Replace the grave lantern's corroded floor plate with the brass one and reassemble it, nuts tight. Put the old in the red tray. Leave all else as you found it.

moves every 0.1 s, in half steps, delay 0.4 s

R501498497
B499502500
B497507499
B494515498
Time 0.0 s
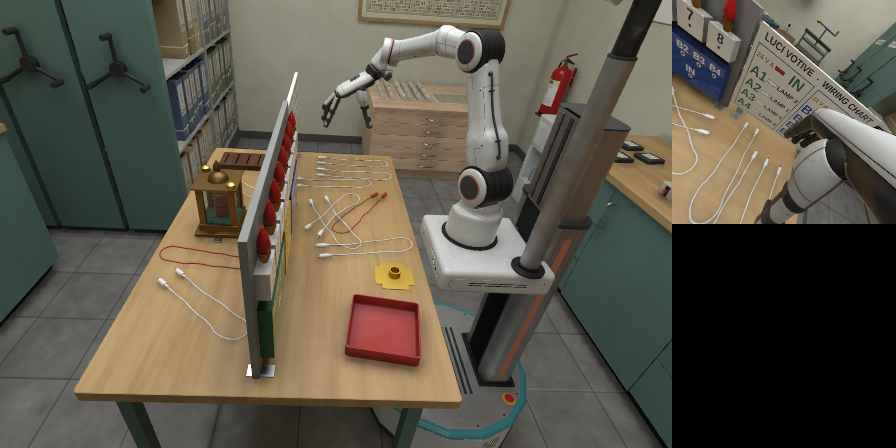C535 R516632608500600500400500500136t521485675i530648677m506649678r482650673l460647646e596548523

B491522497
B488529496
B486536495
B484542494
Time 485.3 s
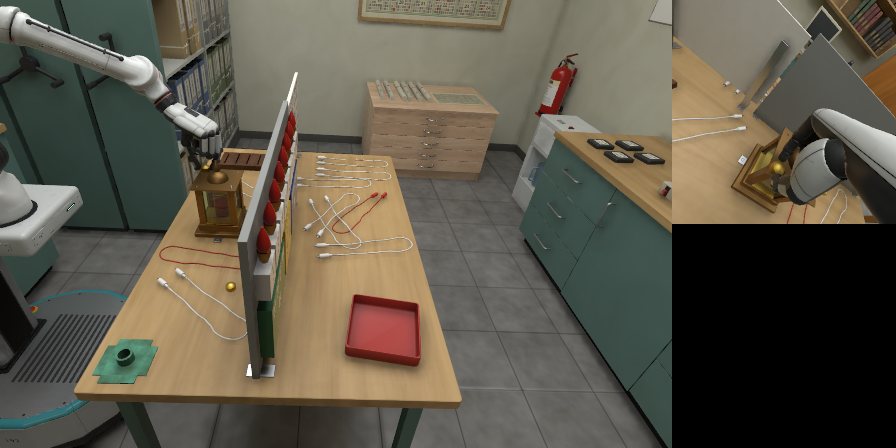C535 R404639523501600491600499500013t521542677i523589678m509563599r486559589l469558580e276542497

Rt490509500i509491500
Rt499510499i501491498
Rt507511499i495489497
Rt509511499i494489497
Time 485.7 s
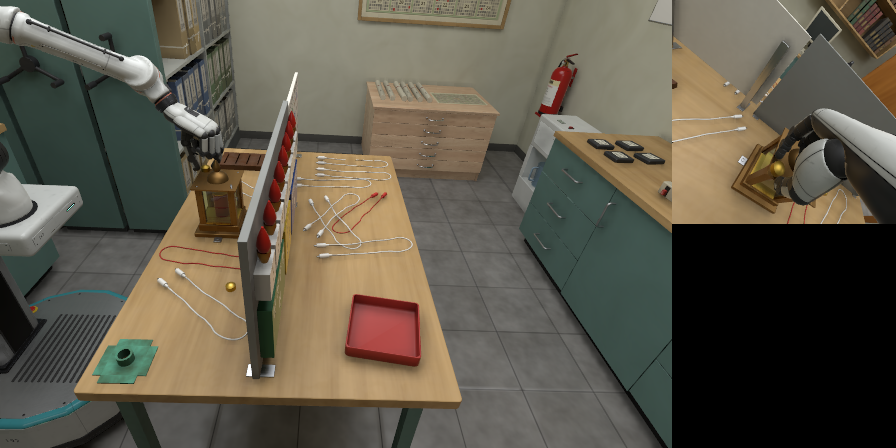C535 R404639523501600491600499500012t509542677i535588678m509563599r486559589l469558580e276542497

Rt509506500i495493498
Rt510505500i495494498
Rt511505499i494494497
Rt512505498i494494497
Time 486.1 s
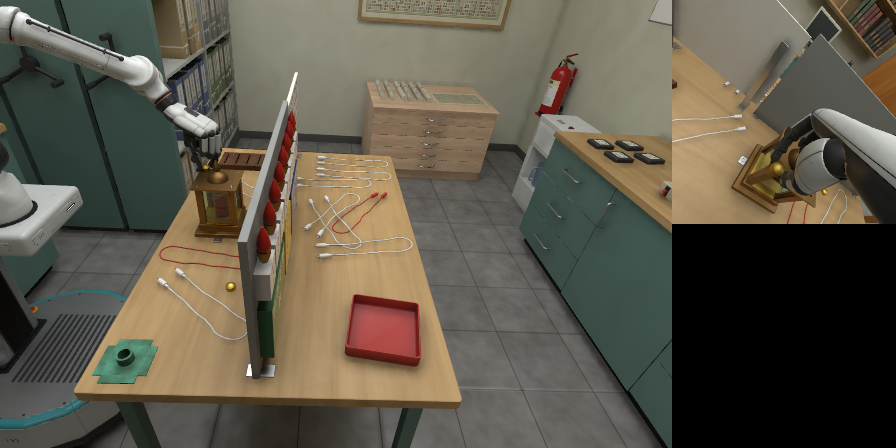C535 R404639523501600491600499500000t505552676i538579677m509563599r486559589l469558580e276542497

Rt513506497i493494496
Rt514507497i493493496
Rt513508497i493492496
Rt512510498i495490497
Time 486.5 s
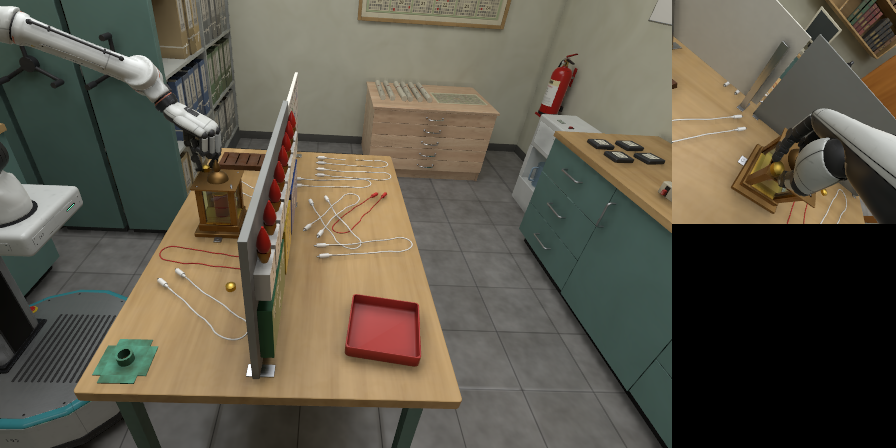C535 R404639523501600491600499500002t507549677i535582678m509563599r486559589l469558580e276542497

Ri497490497
Rt504498500i498502500
Rt502495500i499504500
Rt501495500i501504500
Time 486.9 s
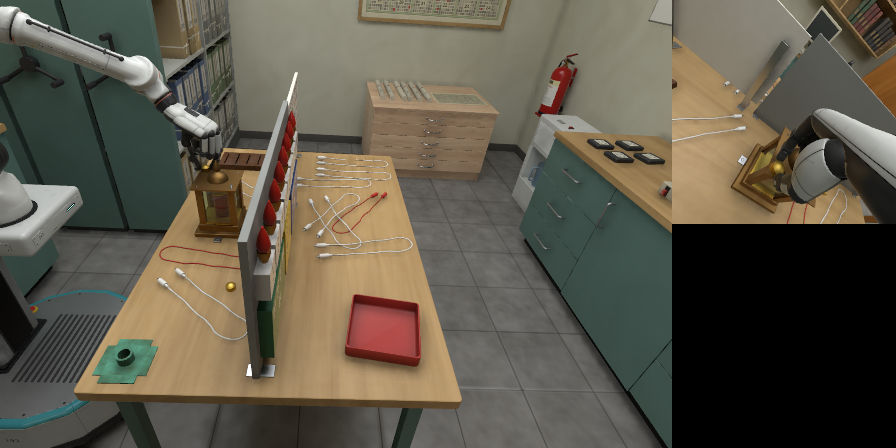C535 R404639523501600491600499500009t516545676i525586678m509563599r486559589l469558580e276542497

Rt494498500i506502500
Rt487503500i513498500
Rt483508500i516493500
Rt487510500i512491500
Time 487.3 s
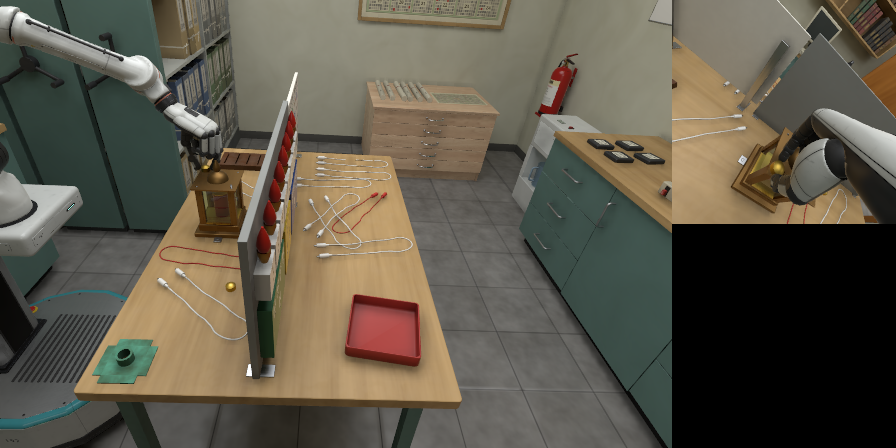C535 R404639523501600491600499500014t521541677i522589678m509563599r486559589l469558580e276542497

Rt496509499i504491499
Rt505510499i497490498
Rt509511499i494489497
Rt510506500i495493498
